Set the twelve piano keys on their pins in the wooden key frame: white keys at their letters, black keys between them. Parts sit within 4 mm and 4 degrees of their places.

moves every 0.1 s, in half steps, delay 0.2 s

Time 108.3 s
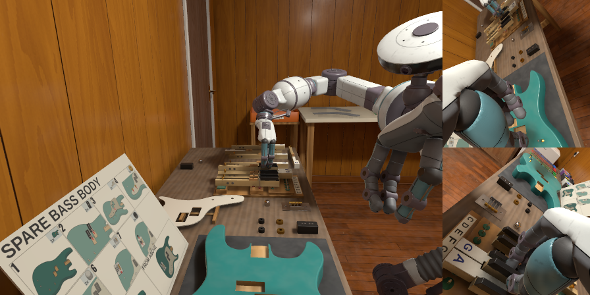C516 R543600539492600497487496401004t522545652i533570654m509570654e637532632 L565556357471594481521487403019t521462653i534422654m509422655e663559295

Rt500510497i499495498m499494497
Rt499500500i500499500m500499500
Rt500499500i500501500m500501500
hold
Rt501500500i500501500m500501500
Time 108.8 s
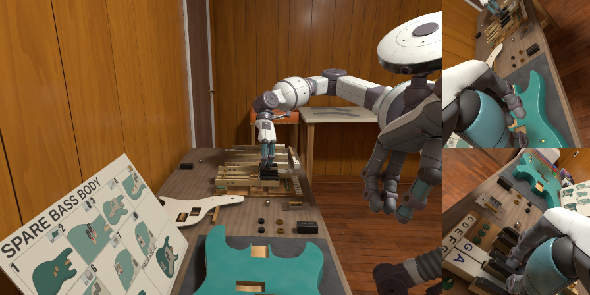C516 R543600539492600497487496401006t521544653i533570654m509570654e637532632 L565556357471594481521487403019t521462653i534422654m509422655e663559295

Ri500501500m500501500
Rt500496500i500505500m500505500
Rm500506500
Ri500504500
hold
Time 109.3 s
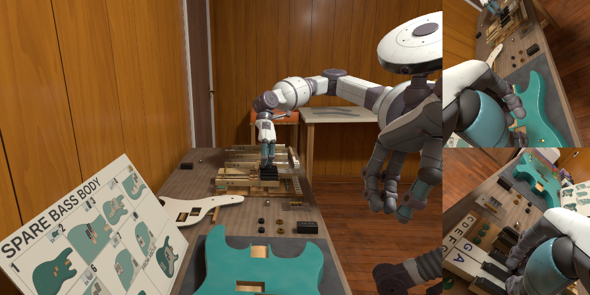C516 R543600539491600497487496401010t522542653i534573654m509573655e637532632 L565556357471594481521487403019t521462653i534422654m509422655e663559295

hold
hold
R500492500
R500474500
R500470500
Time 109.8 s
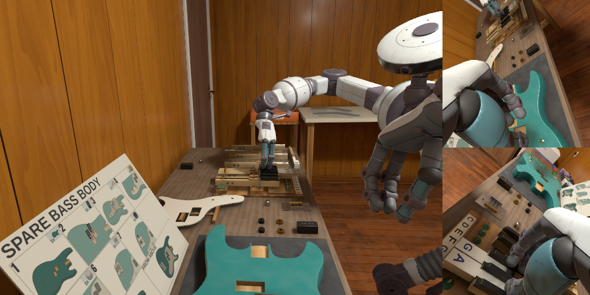C516 R543600539491600497487496401017t521539653i534577654m509578655e637532632 L565556357471594481521487403019t521462653i534422654m509422655e663559295

R500482500
Ri500501501
hold
R500500500
R500494514
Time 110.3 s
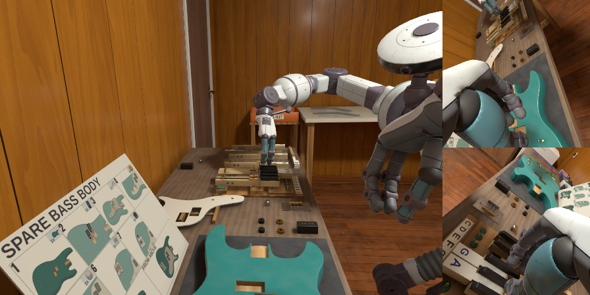C516 R543596539491600497487496401018t521539653i534578655m509578655e638531631 L565556357471594481521487403019t521462653i534422654m509422655e663559295

R500486539501500503500e528512509
R500484570504500508500e546520515
R500490598508500513500
R499496614514500519500
R499502621518502523500
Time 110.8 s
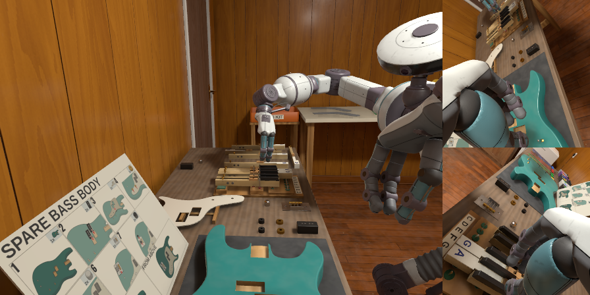C516 R542594547489599498487496401018t521539653i534578655m509578655e643533633 L565556357471594481521487403019t521462653i534422654m509422655e662559295

R499502624521502522500
R498500625520502516500
R496500629517502507500
R493500629513502502500
R492500631510502500500e518514503
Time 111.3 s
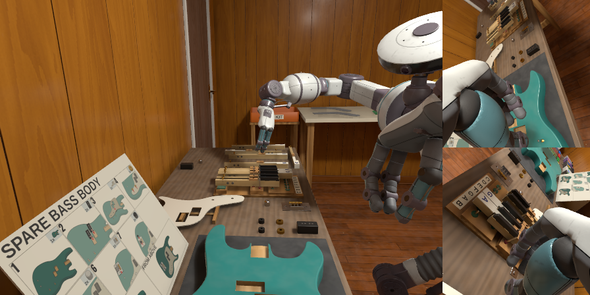C516 R542593581471595513486509401018t521539653i534578655m509578655e663540637 L565556357471594481521487403019t521462653i534422654m509422655e663559295

R495500630509502497500e509512501
R495502630508502496500
R493500629508502498500
R492500631502500497500
R493500634491500496500
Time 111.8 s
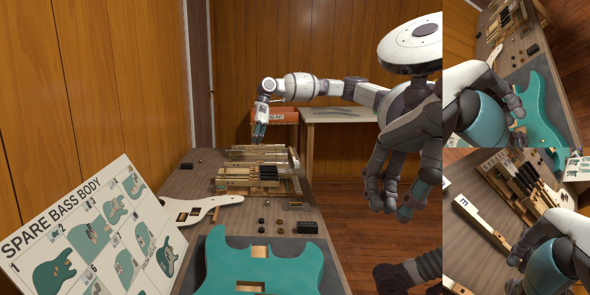C516 R541593611472594519485515402018t521539653i534578655m509578655e666542637 L565556357471594481521487403019t521462653i534422654m509422655e662559295

R492502635483498496500
R493508636481498499500
R495518620483498500500e445500496
R495534599489498502500e446512497
R495550567e461516497
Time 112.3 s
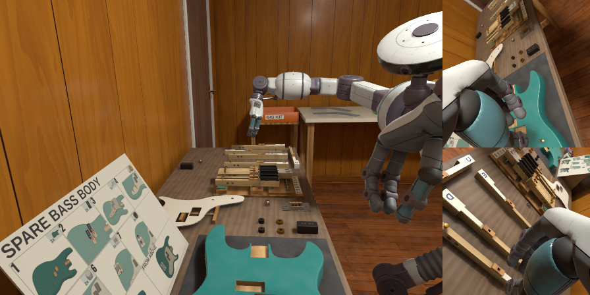C516 R539594648474596507486504401018t521539653i534578655m509578655e656540636 L565556357471594481521487403019t521462653i534422654m509422655e662559295

R495558538500500500500e478514497
R499546516e491508499
R499524504
hold
hold
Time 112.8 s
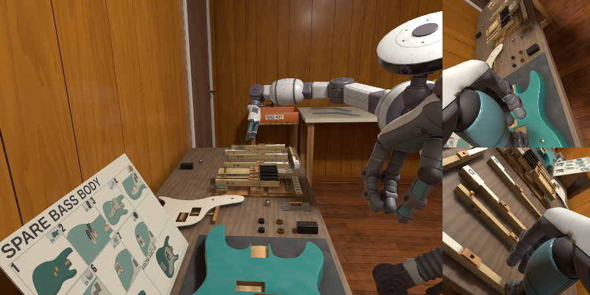C516 R539605661473596503487499401018t521539653i534578655m509578655e650543636 L565556358471594481521487403019t521462653i534422654m509422655e662559295

hold
R498512499
R498526499
R498536499
R499536502
